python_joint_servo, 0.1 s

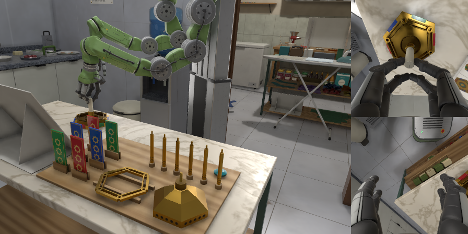R joints 13 -28 92 52 111 158 8, 451 -285 1001, 0 0 -100, 0 100 0, 126, tips 18 -74 147, 18 74 147, -18 74 147, -18 -74 147. L joints -14 8 42 65 143 132 2, 564 31 938, 12 -22 -97, 84 54 -3, 13, tips 18 14 145, 18 -15 146, -18 -5 142, -18 6 142. Torso joints 751. Base. Camera 716 1288 1315, -41 -84 -35, -90 43 3
right.servo_j([0.231, -0.480, 1.614, 0.900, 1.939, 2.760, 0.137])
right.gripper.move(0.126)
right.move_thumb(0.018, -0.074, 0.147)
right.move_index(0.018, 0.074, 0.147)
right.move_middle(-0.018, 0.074, 0.147)
right.move_ring(-0.018, -0.074, 0.147)
left.servo_j([-0.238, 0.132, 0.732, 1.134, 2.498, 2.300, 0.038])
left.gripper.move(0.013)
left.move_thumb(0.018, 0.014, 0.145)
left.move_index(0.018, -0.015, 0.146)
left.move_middle(-0.018, -0.005, 0.142)
left.move_ring(-0.018, 0.006, 0.142)
torso.move(0.751)
base.move(0.000, 0.000, 0.000)

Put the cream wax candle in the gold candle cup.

right.servo_j([0.231, -0.479, 1.613, 0.899, 1.939, 2.760, 0.137])
left.servo_j([-0.238, 0.132, 0.732, 1.135, 2.498, 2.299, 0.039])
left.gripper.move(0.000)
left.move_thumb(0.018, -0.005, 0.137)
left.move_index(0.018, 0.012, 0.132)
left.move_middle(-0.018, 0.012, 0.132)
left.move_ring(-0.018, -0.011, 0.133)
